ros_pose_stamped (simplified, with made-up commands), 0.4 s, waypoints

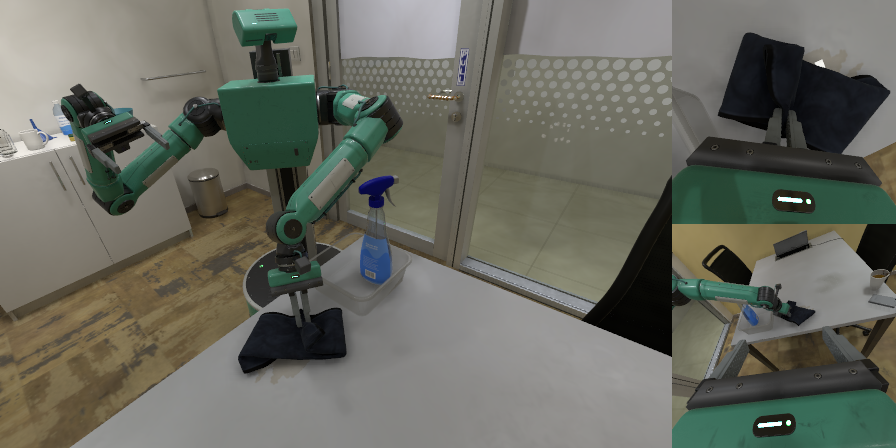R 559 -246 1103, 53 73 -43, 75 -64 -15, 110. L 788 95 775, 39 8 -92, 19 -98 -1, 8. Camera 1304 172 1322, -86 2 -51, 6 100 -6
right_pose: {position: {x: 0.5591, y: -0.2456, z: 1.1027}, orientation: {x: -0.786, y: -0.315, z: -0.452, w: 0.280}}
right_gripper: {position: 0.1100}
left_pose: {position: {x: 0.7883, y: 0.0952, z: 0.7749}, orientation: {x: -0.975, y: -0.094, z: -0.201, w: 0.023}}
left_gripper: {position: 0.0084}

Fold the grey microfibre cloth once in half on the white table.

right_pose: {position: {x: 0.5600, y: -0.2454, z: 1.1022}, orientation: {x: -0.786, y: -0.315, z: -0.452, w: 0.279}}
left_pose: {position: {x: 0.8220, y: 0.0565, z: 0.7727}, orientation: {x: -0.967, y: -0.063, z: -0.246, w: 0.017}}
left_gripper: {position: 0.0077}
